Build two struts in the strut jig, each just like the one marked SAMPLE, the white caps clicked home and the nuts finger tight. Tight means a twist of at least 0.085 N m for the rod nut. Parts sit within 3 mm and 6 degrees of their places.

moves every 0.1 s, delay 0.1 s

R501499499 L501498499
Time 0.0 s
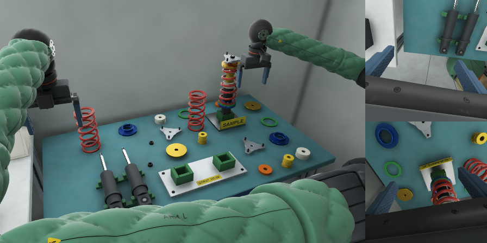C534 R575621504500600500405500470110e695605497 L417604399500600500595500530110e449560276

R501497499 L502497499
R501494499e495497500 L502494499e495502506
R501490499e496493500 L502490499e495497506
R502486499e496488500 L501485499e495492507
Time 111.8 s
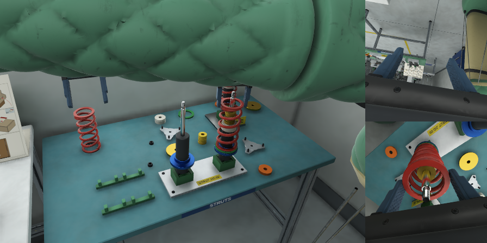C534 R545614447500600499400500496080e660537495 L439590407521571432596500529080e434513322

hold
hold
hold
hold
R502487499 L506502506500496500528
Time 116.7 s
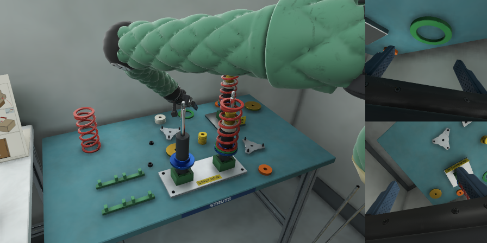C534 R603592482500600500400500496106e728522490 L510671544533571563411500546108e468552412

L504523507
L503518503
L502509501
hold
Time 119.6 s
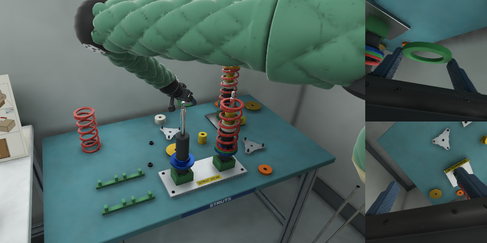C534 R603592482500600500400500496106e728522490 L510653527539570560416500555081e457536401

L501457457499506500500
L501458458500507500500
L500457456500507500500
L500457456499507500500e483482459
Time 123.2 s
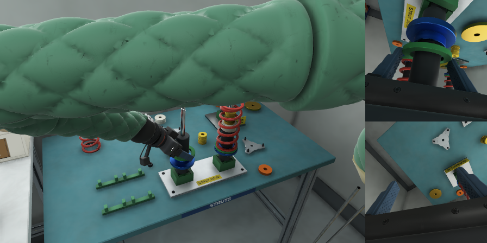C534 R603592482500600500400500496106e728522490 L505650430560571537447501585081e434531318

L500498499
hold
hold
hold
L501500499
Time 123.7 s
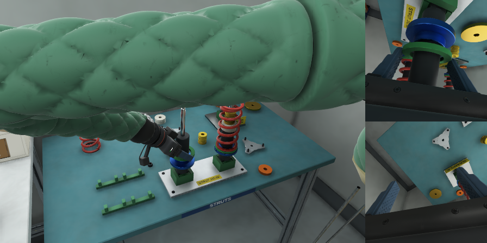C534 R603592482500600500400500496106e728522490 L504650430560571537447501585081e434531318

L500502499501500500500e500507503
L500503499e500508502
L501504498e500508503
L501503499
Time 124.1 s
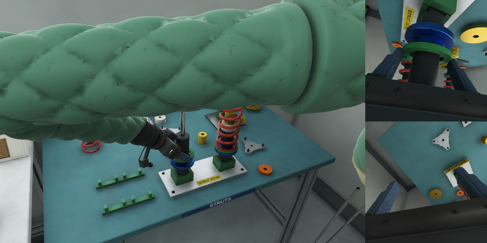C534 R603592482500600500400500496106e728522490 L504651430560570538447500585081e434533317

L502504499
L502504500
L501504500
L501504499
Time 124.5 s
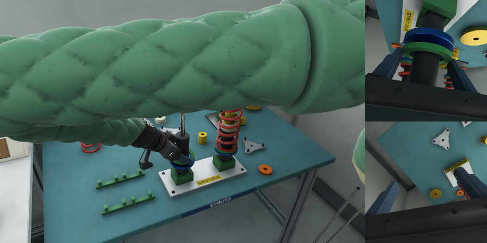C534 R603592482500600500400500496106e728522490 L504654430560570538447500585081e434534318

L501504499
L501503499
hold
hold
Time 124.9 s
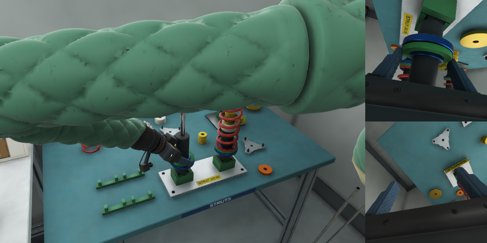C534 R603592482500600500400500496106e728522490 L504656430560570538447500585081e434535319

hold
L501498499500500500527
hold
hold
hold
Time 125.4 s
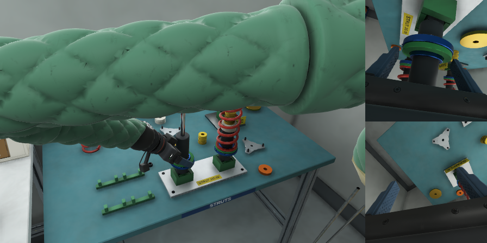C534 R603592482500600500400500496106e728522490 L504656430560570538447500585104e434535319

hold
hold
L492494493
L480490487
L466485483500499500500
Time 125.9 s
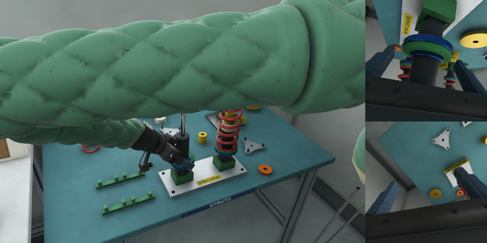C534 R603592482500600500400500496106e728522490 L503655429560570538447500585108e434535318

L458483487500497500500
L460487510500493500500
L467493536500490500500
L474497553500489500500e495503542
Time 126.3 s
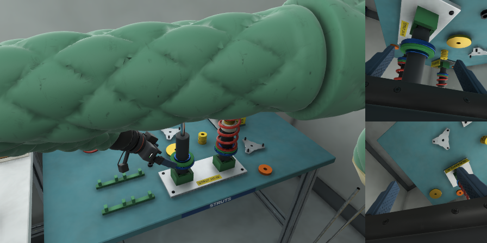C534 R603592482500600500400500496106e728522490 L486650426558570541442500582108e435532306

L478500555500489500500
L480499557500488501500
L483500556500487501500
L487500556500487501500e501511546
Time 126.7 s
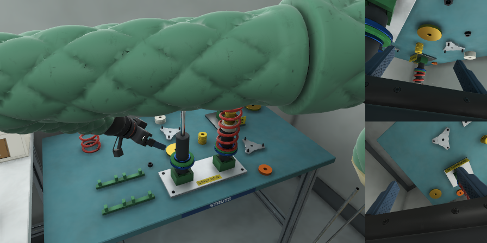C534 R603592483500600500400500496106e728522490 L475650452550570550428501570108e434534326

L490502556500487500500e503512550
L493505558500487500500
L496505559500487501500
L499506559500487501500
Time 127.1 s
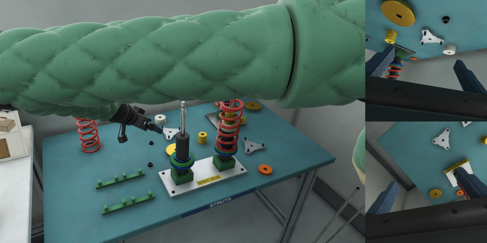C534 R603592482500600500400500495106e728522490 L471652473542570558418501558108e435537340

L502506557501487501500
L506507557501487501500
L509508556500487501500
L511509556500487501500
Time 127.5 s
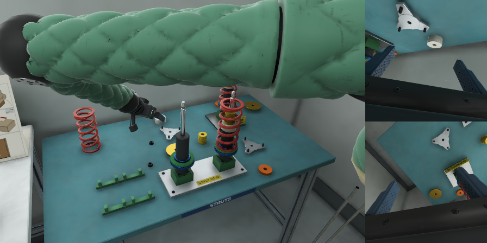C534 R603592483500600500400500496106e728522490 L471655498530570564409501542108e440536364

L513510555500488501500
L512514547500490501500
L510519538500492501500
L507523524500495501500
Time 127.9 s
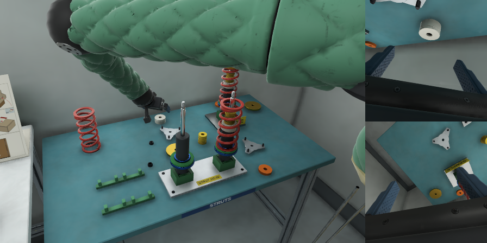C534 R603592483500600500400500495106e728522490 L475660520519571568404501527108e451533391

L505521512
L502514503
hold
hold
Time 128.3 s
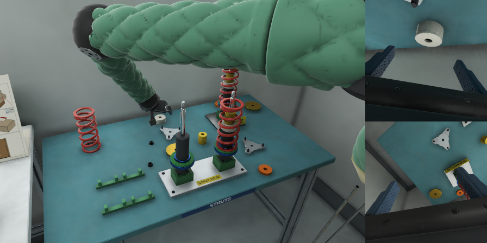C534 R603592482500600500400500496106e728522491 L477669528516571569403500523108e456540399

hold
hold
hold
L502497499
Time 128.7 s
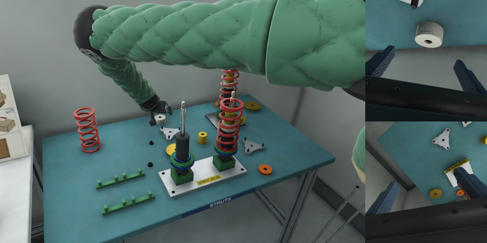C534 R603592482500600500400500496106e728522490 L477669528516571569403500522108e456540400

L502497499
hold
hold
hold
L503507502500499500470
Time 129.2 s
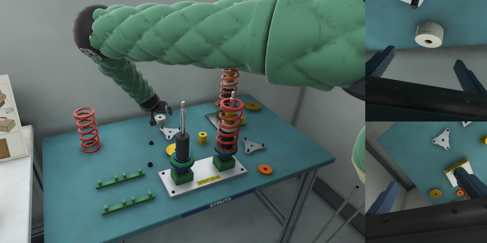C534 R603592482500600500400500496106e728522490 L477669528516571569403500522108e456539400

L504517505
L504524507500500500500
L503524507
L502519504
